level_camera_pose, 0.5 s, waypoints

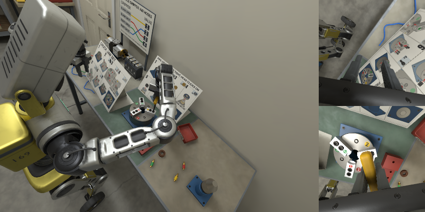R 116 599 543, 0 100 0, 95 0 -30, 17. L -324 608 687, 0 100 0, 41 0 91, 43. Base. Camera 820, 17 75 63, 98 -21 0
R529650386500600500595500470017 L419652422500600500541500591043 B500500500

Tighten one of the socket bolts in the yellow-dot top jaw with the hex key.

R529650386500600500566500425000
